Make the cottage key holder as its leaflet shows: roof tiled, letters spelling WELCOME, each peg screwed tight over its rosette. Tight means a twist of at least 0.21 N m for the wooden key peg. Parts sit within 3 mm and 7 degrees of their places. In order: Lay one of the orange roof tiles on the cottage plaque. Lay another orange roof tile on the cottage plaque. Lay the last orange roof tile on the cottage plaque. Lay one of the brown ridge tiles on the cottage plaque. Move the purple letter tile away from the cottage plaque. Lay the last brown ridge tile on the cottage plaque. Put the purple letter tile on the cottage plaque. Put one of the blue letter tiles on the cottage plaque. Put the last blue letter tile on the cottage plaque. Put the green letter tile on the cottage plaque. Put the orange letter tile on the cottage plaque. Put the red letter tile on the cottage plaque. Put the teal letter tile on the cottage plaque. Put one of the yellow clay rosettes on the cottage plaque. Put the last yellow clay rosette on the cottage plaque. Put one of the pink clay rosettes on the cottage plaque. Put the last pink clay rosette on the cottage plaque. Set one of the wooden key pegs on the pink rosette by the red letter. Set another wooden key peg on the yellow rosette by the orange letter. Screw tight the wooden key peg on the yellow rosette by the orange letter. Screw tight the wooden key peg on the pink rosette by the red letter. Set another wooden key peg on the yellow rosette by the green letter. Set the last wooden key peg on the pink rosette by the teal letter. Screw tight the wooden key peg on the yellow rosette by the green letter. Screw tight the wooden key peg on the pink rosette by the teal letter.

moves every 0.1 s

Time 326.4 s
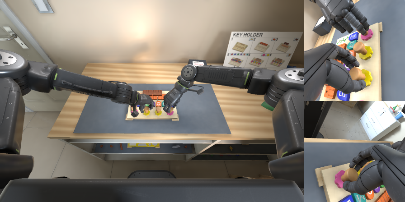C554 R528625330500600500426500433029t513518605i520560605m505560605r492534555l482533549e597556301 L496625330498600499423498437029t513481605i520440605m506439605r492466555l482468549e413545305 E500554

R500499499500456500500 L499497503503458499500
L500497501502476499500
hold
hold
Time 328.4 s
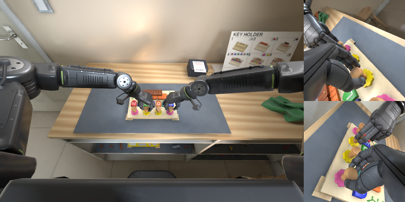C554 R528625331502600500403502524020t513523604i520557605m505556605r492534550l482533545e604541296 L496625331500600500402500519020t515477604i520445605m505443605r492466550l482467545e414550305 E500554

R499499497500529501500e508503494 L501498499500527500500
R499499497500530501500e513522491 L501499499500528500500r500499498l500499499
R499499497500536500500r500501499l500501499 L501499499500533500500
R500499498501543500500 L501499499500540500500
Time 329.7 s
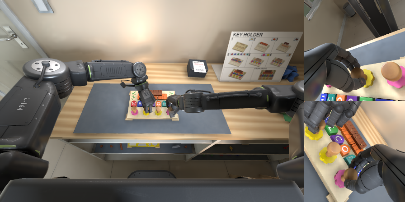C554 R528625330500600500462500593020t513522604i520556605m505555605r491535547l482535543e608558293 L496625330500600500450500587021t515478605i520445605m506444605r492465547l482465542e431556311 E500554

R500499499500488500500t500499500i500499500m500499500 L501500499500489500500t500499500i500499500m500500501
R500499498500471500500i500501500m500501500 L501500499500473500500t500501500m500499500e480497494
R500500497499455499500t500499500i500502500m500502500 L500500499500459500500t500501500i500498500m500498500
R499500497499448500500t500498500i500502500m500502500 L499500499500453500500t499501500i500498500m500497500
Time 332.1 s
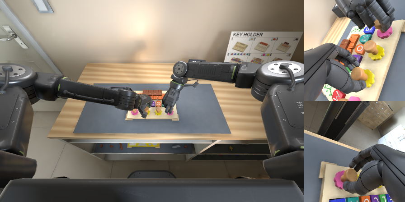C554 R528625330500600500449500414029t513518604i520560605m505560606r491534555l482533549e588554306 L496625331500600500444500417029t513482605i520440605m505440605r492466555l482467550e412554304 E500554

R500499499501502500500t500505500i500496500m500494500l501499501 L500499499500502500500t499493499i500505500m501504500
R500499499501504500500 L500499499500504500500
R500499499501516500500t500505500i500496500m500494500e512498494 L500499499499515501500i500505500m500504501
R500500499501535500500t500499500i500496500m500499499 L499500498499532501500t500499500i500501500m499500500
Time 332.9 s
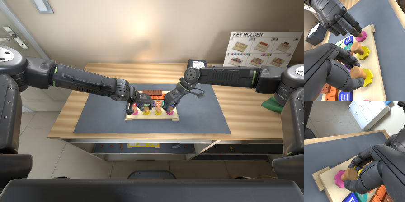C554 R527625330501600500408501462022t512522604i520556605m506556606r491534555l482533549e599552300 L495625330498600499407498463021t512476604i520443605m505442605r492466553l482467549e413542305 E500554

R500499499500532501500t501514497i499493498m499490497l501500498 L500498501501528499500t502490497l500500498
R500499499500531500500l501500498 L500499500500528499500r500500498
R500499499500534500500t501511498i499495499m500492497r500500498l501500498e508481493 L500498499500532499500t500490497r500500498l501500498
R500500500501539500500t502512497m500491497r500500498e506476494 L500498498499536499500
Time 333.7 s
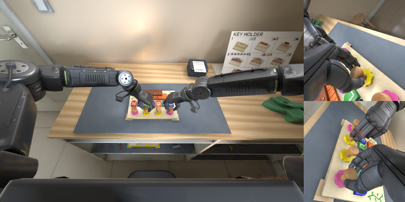C554 R528625330501600500406501535020t513522604i520556605m505555606r492533550l482533545e606542294 L496625331499600500405500530021t513477604i520444605m505443605r492466549l482467544e415553305 E500554

R500500497500533500500r500501498l500501499 L500498499500530500500
R500500498500539500500 L500498499500536500500
R500500499501548500500 L501499498500543500500r499499499l500499499e533507513
R500500500501556501500 L501498499500550500500e543502516
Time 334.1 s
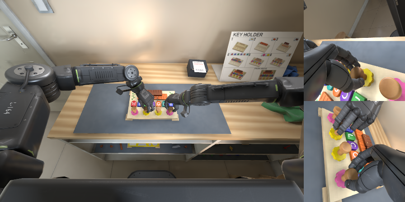C554 R528625330501600499431502572020t512523604i520556605m505556606r492534548l482534544e609550291 L495625331500600500425500566021t513477604i520444605m505443605r492465548l482466543e421557308 E500554

R500499500502551501500 L501498498500545500500e539497513
R501499500502534501500 L500498498500530500500
hold
R500499499501506500500
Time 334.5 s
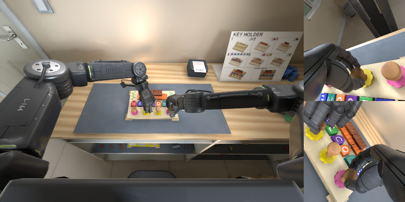C554 R528625330500600500462500592020t512522605i520555605m505555605r492534548l482534544e608557292 L495625331500600500451500587021t513478604i520445605m505444605r491465547l482466543e431557311 E500554

Rt501509498i500496500m500493498r500501499l500501499
hold
Ri499496499
R500500499500499500500t500507498i499497499m499494498 Lt499490498i499504499m500504499l500499500
R500500499500495500500t500502499i500499499m500498499 L500499499500496500500t500497500i500501500m500501500l500499500
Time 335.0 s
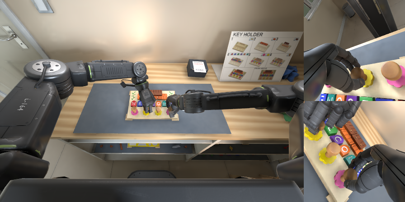C554 R528625330500600501463499593021t512522605i520556605m506555606r492535548l482535543e607558293 L495625331500600500451500587021t513478604i520445605m505444605r491465547l482466543e431557311 E500554

R500500499499488500500t500499500i500501500m500501500 L500499499500489500500t500501500i500499500m500499500l500501500
R500500498499470499500t500499500i500502500m500502500 L500499499501473500500i500499500m500499500l500501500e479497494
R500500498499454499500t500498500i500502500m500502500 L500499499501458500500t500501500i500498500m500498500e468493490
R500500498499447500500t500498500i500502500m500502500 L500499499501452500500t500502500i500497500m500497500
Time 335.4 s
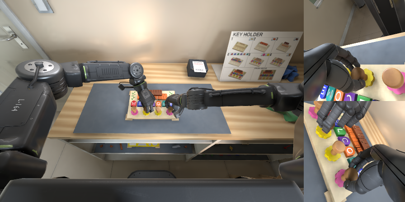C554 R528625330501600499439502580026t513520605i520558605m505558606r492535548l482535543e609554291 L496625331499600501432499573025t513480605i520443605m505443605r491465547l481466543e425555310 E500554

R500498499500450501500t500497500i500503500m500503500e495466505 L500499499500454499500m500498500e469488488
R500497500501458502500m500502499e493477506 L500499499500461499500
R500497501501464502500e495496504 L499499499500466499500i500499500r500501503l501500501e487491495
R500498501500465501500r500500502l500500501 L499499499500467499500l501501504
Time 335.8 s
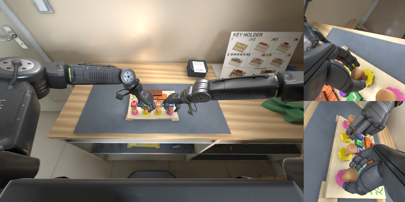C554 R528625330501600500408501539031t513517605i520561605m505561605r492535548l482535543e608546293 L496625331499600500406499534029t513482605i520441605m505441605r491465548l482466543e417551307 E500554

R499499500500462501500t500501500i500499500r500500503l500499503 L500499498500465499500r501502504e491475495
R499499499500459501500m500499500r500499503 L499498499501462499500r500501505e497467497
R498499498500457501500r500499505l500499504 L499499499501461500500m501499500e507459500
R499499498500460501500 L500499498500465500500l500500501e510466501
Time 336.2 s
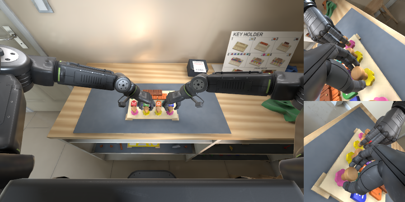C554 R528625331501600500400501497030t513518605i520560605m505560605r492534551l482533546e606552294 L496625331499600501400499493029t513482605i520440605m505440605r492467554l482467547e415542306 E500554

R499499498500464501500r500500503 L500499497499469499500l500500501e504486500
R499499499500462501500r500500502l501500502 L501499496499467499500r500500501l500500501
R499499499500456500500 L500499497500460500500l500500501
R498499499500445500500e460506526 L500499500501449500500l500500501
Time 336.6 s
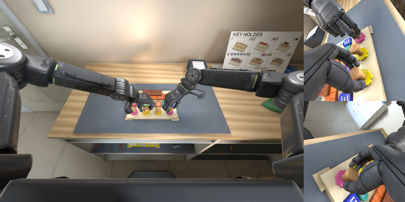C554 R528625330500600500411500454029t513518605i520560605m505560605r492534555l482533549e600556299 L496625330498600498410498457030t513482605i520440605m506439605r491467555l482467548e413542305 E500554

R499499499500440500500e452496529 L500497503503443499500l500500501
R499499499500454500500 L500497503503455498500m499501500l501500501
R500499499500473499500 L500497502l501500501
R501499499500490499500
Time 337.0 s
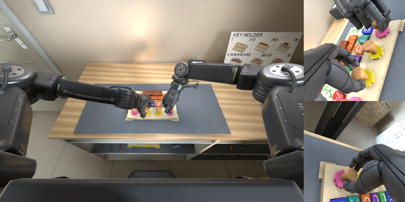C554 R528625330499600500447499415029t513518605i520560605m505560605r492534555l482533549e589556306 L496625331500600500442500418029t513482605i520440605m505440605r491467555l482467549e412555303 E500554

hold
hold
hold
R499500499501503500500t500505500i500495500m500495500e498495502 L500500499500502501500t500494500i500505500m500505500
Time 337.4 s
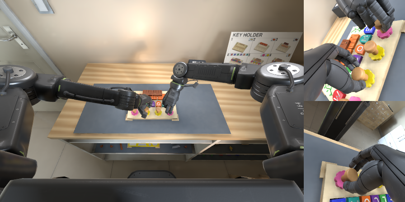C554 R528625330500600500449500414029t513518605i520560605m505560605r492534555l482533549e588555306 L496625331500600500444500417029t513482605i520440605m505440605r492467555l482467550e412555304 E500554

R499500499501509499500e503492499 L500500499500508501500
R500500499501528499500t500505500i500494500m500495500 L500500498500525501500t500494500i500505500m500505500
R501499499500546500500t500500499e530493484 L500500497499543501500t500498499i500501500m501500500e501467500
R501499499500555501500t501506499i499497499m500497499 L500500497499551500500t500493498i499503499m500502499
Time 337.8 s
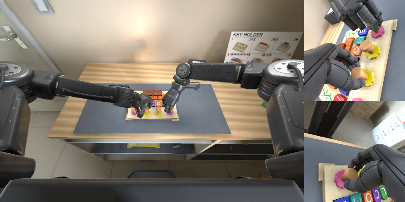C554 R528625330501600500430501428023t512520605i521556606m505556606r492534555l482533549e593553304 L496625330499600500427499431023t513478605i520443606m505443606r492467555l482467550e411551303 E500554

R501499499500553501500t502512497i499496498m500495498r500500498l500500499 L500499497499549499500t500489497i499506498m500506498r500500498l500500498e517455507
R501499499501545501500t502515496i498494498m500493497l500500498 L499498500500540498500t500487497i499508498m500510497
R500499499500538501500r500500497e518488487 L499498502501532499500t500489497i499506498m500511496r500500497e513479504
R500499499501537501500t502512497m499492497l500500498 L500498503501532499500l501500498
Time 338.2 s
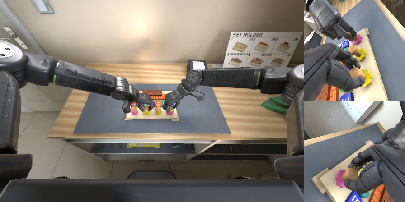C554 R528625330501600500403501475021t512523604i520556605m506557605r492534553l482533548e602549298 L496625330499600499403499475019t515475604i520446605m505442606r492467553l482467548e416539305 E500554

R500499499501540500500i499493498r500500498l500500498 L500498501500536499500t497489496r500500498
R500499499500541500500r500500498e507479493 L500498499499538499500m500508497r500500498l501499498
R500499499500540500500r500500498l500501498e504482495 L499498499499538499500t494488496r500500498l500500498
R500499499500537501500e505493495 L500499499499535499500
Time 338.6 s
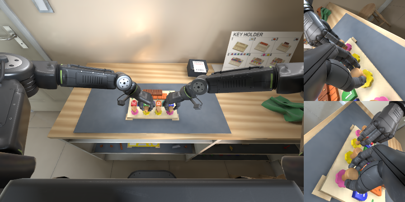C554 R528625331502600500402502519021t512523604i520556605m505557605r492534551l482534546e605542296 L496625330499600500401499514018t517476604i520446604m505444605r492467551l483467545e415549305 E500554

R500499498500536501500t502512497r500500498l500501498 L501499500500534499500t493489497i500504499r500500498l500500498
R500499498500539501500 L501499500500537499500
R500499498501545501500 L501499500500542500500t492489497r500499498l500499499
R501499499502555500500t504511497r500501499l500501499 L501499500500550501500e539512515
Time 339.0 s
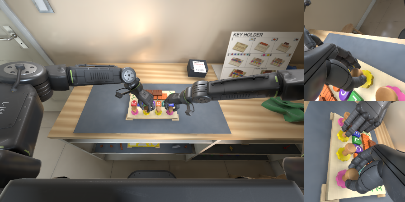C554 R528625330501600498418502558020t511523604i520556605m505557605r492533549l482535544e608546293 L496625330500600500415500552017t518475604i520447604m505444605r492467549l482466544e419556307 E500554

R501499500503559501500 L502499499500553501500t489489496r500499499e547501517
R501498501503547501500 L502499500500542500500
Rm500490496r499501499
Li500501500r500499499l500499499
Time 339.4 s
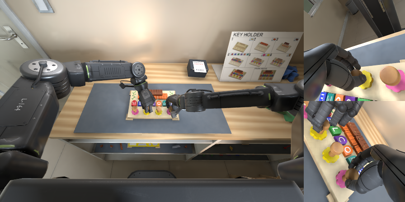C554 R528625330500600500459500591020t511523604i520555605m505557605r492535548l482536543e608557293 L496625330500600500448500585014t519473604i520449604m505445605r492466548l482466543e430556311 E500554

hold
R501499499500501500500
hold
Li499502499r499499500
R501499499500498500500t501506499i499497500m500495499 L502499500500498501500t494496499i500501500m500503499r500499500
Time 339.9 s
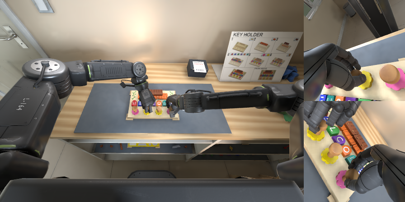C554 R528625331500600500462500592020t513523604i520554605m505557605r491535547l482536543e608557293 L496625330500600500450500587014t519473604i520449604m505445605r492465547l482465542e431556311 E500554

R501499499500494500500t499500500i500499500m500499500 L501500499500493501500t499500500i500499500m500501500r500501500e497496499
R502499499500482500500t500499500i500501500m500501500 L501500500500480501500t500501500m500499500r500501500
R503500499499466500500t500498500i500502500m500502500 L502500501501462501500t499502500i500498500m500498500
R503500499499455500500t500498500i500502500 L502500502501449500500t498502500i500497500m500498500e466492489
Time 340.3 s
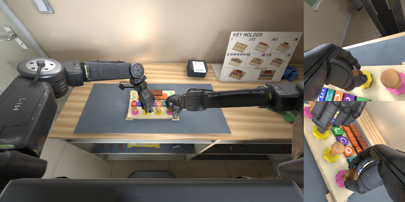C554 R528625330501600500447501585024t513522604i520557606m505559606r491535547l482536543e609555292 L496625331499600500435499576018t521475604i520447604m505443605r492465547l482465542e427555311 E500554

R502500500500451501500t500498500m500502500 L502499501501446500500t498502500i500497500m500497500
R502498501500456501500i500500499m500501499e494470505 L501499501500450499500t498502500i500498500
R501497502501463501500e493482506 L501499499500458499500m500499500
R501497502501467501500e495495504 L500499499500463499500
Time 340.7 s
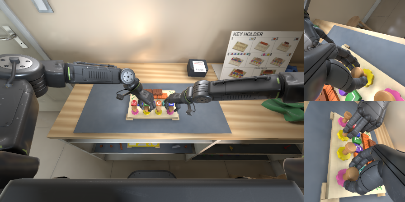C554 R529625330501600499412501548028t513520604i521559605m505561605r491535547l482536543e609545292 L496625331499600500404499528024t519479604i520443604m505440605r492465547l482465542e417549307 E500554

R500498501501468501500 L500499499500465499500
R500499499500468501500i499499500m500499501 L500499499501465500500t500499500e504465499
R499499498500469501500i499498500 L500500499501465500500e516459502
R499499498500471501500m500499500 L499499498500468500500i500501500e518463502
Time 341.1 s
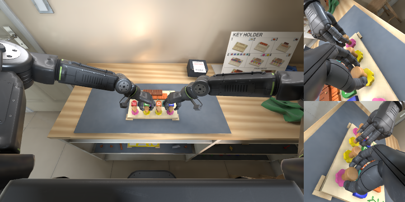C554 R529625331501600500401501515027t513520604i520559605m505561606r491535547l482536543e608549293 L496625332498600501401498489024t519478604i520443604m505441605r492465547l482465542e418539306 E500554

R499499499500474501500 L500499497499472499500e505487500
R499499499500473501500 L501499496499471499500i499503500
R499499499500467500500i500498499 L501500497500464499500i499503499
R499500499500459500500 L499499501502453500500
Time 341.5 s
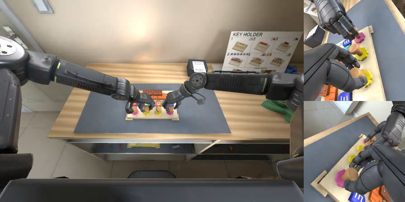C554 R528625331500600500401500483027t513520604i520558605m505560605r491535547l482536543e605554295 L496626330499600498410498457023t519478604i520445604m505440605r492465547l482465542e415540305 E500554

R499500499500450500500e470510522 L498498503503443500500i500500499e489553495
R500500499500445500500e462504526 L498497503503436500500m500502499e507542503
R500499499500442500500i500499500e455496528 L499498502502433499500i500501500e526527512
R499498499500451500500i500500501e459492524 L499498500502443499500e533512515
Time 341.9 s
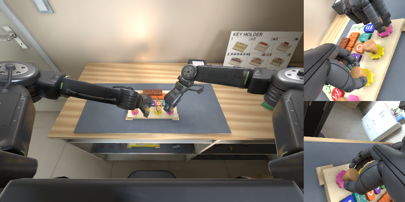C554 R529625331500600500427500432026t513520604i520557604m505560605r491535547l482536543e595556302 L496625331499600499455498411023t519478604i520443604m505441604r492465547l482465542e415554306 E500554

R499498500500468500500i500502501 L500499499502464500500i500502500
Rt500499500r500500501l500499501 L500499498502483501500
Li499502500m500500501
Ri500501500r500500501l501498503 Li499502500
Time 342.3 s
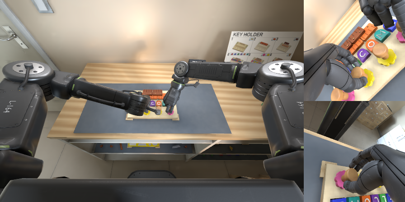C554 R528625331499600499448499414027t513519604i520559605m505560605r491535548l482535543e588554306 L496625331500600500485500401023t519478604i520443604m505442604r492465547l482465542e421555308 E500554

Rr500499504l500499502 Li499503500
Rt500502500i500498500m501497500r500499507l501499506 L499499499500500500500t494499500i500499500m501502500r500501508l501502508
R500499499501501499500t500505500i500496500m501495500 L499499499500501499500t494497501i500498501m501505500
R500499498501502498500i500496500m500495500e497494502 L499499499499502499500t495502500e499494500
